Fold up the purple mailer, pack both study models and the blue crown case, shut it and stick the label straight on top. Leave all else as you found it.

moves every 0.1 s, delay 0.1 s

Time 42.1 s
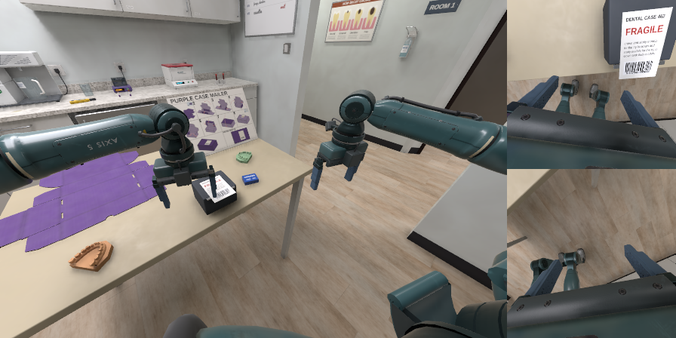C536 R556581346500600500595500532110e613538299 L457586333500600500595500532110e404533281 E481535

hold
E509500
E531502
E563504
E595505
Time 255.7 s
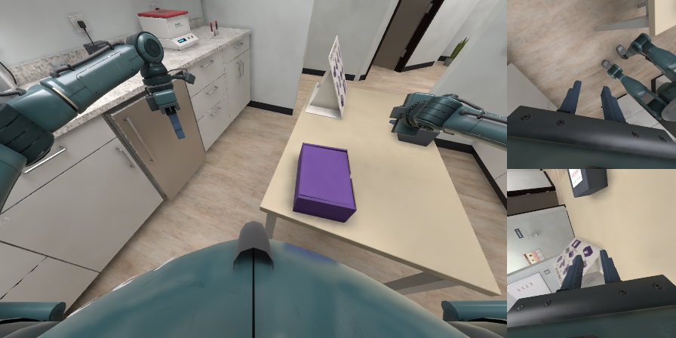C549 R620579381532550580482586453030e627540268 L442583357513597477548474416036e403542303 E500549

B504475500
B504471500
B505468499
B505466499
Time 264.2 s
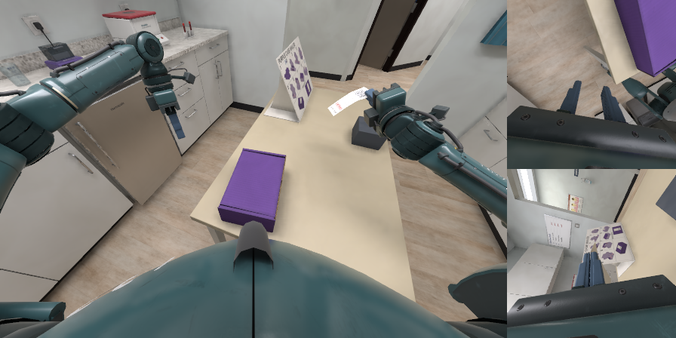C549 R577554370502502600546589498000e624570259 L442583357512597477548474416036e403542303 E500549

R446499488500492496500
R445500488500492496500
R444500488501492496500e478515522
R446500489502492496500e477513522
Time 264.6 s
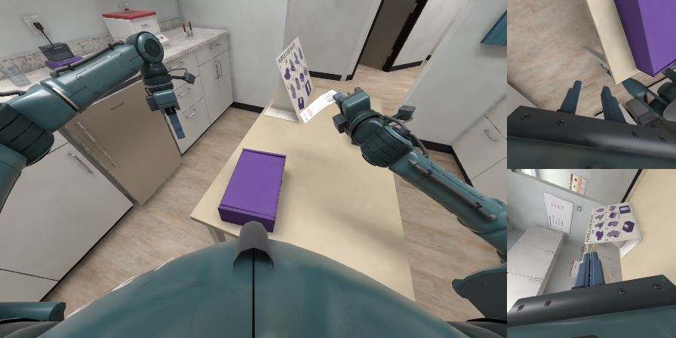C549 R553554364491503600552586502000e615577268 L442583357512597477548474416036e403542303 E500549

R445499488502492496500e473514522
R446499488502492496500e471514522
R446499487502492496500e469512522
R445500487501492496500e466511521
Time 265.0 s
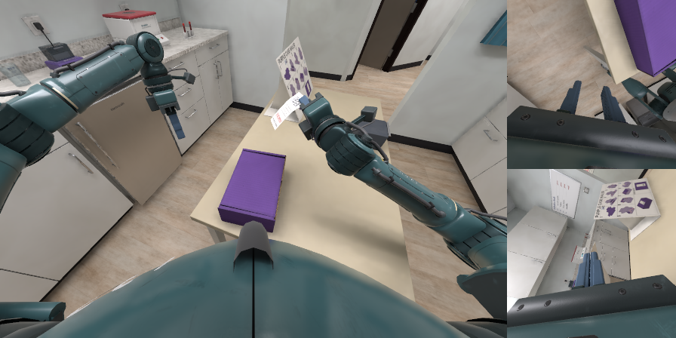C549 R529554359480501598556582511000e604583278 L442583357512597477548474416036e403542303 E500549

R446499487501493496500e465508520
R445500487502492496500e464507519
R445500487502492496500e464505518
R446500487502492496500e463503516
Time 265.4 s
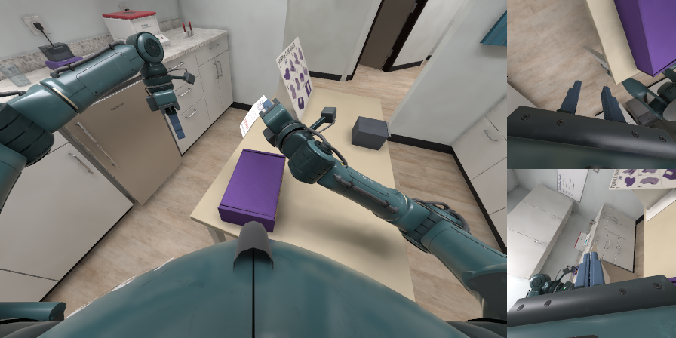C549 R505554354469500595559578520000e588587287 L442583357512597477548474416036e403542303 E500549

R446499486502492496500e462501514
R446501486502492496500e462500512
R448504487502492496500e464500509
R452510488501493496500e468501505
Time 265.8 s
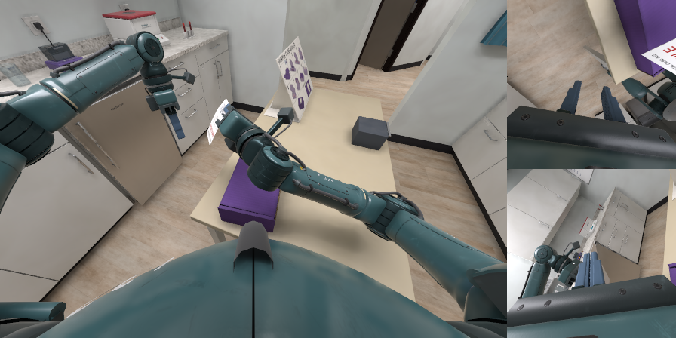C549 R482554348458499591561574529000e571588293 L442583357512597477548474416036e403542303 E500549

R467523491501495498500e482507496
R485533495e497512489
R496525498500499499500e502509491
hold
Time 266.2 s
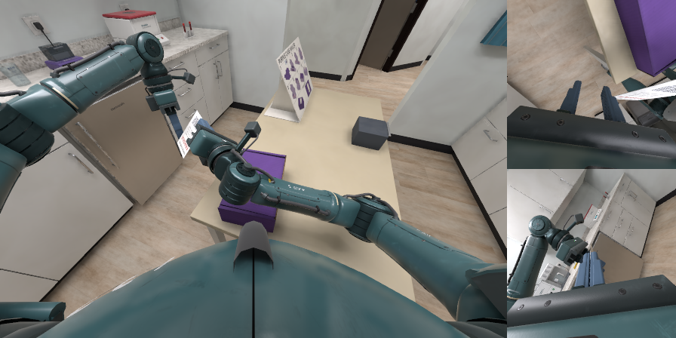C549 R467564344452500588562571534000e563591292 L442583357512597477548474416036e403542303 E500549

R500501500
hold
hold
B499503495
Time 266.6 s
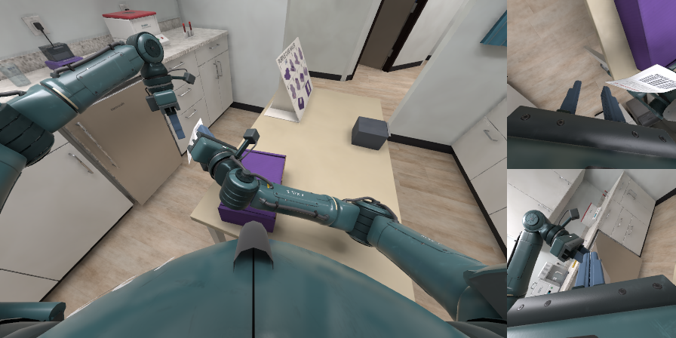C549 R467566344451500587562570534000e563592291 L442584357512597477548474416036e403542303 E500549

B496508485
B493513475
B491518465
B490523457
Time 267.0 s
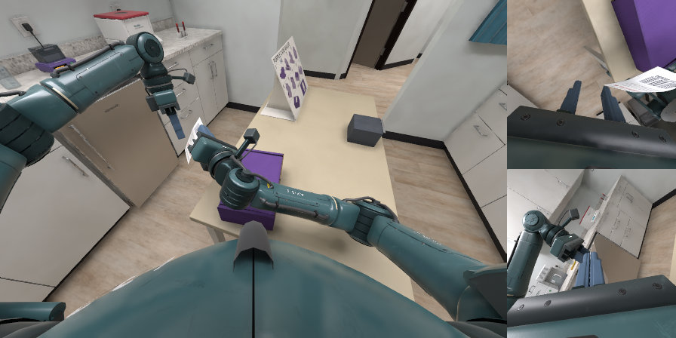C549 R467566344451500587562570534000e563592291 L442584356512597477548474416036e403542303 E500549

B488527449
B486530442
B485533437
B485535432
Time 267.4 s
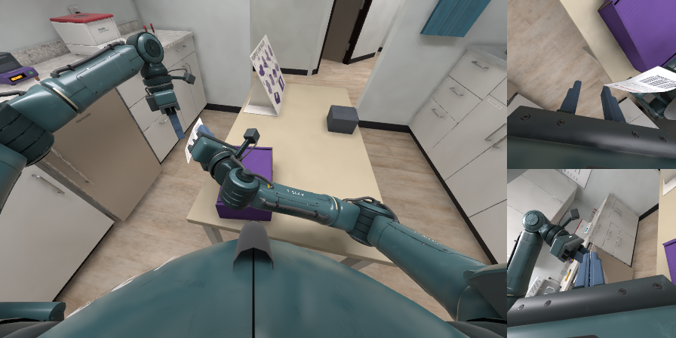C549 R467566344451500587562570534000e563592291 L442584357512597477548474416036e403542303 E500549

B485536431
B484537429
B484536431
B485535433
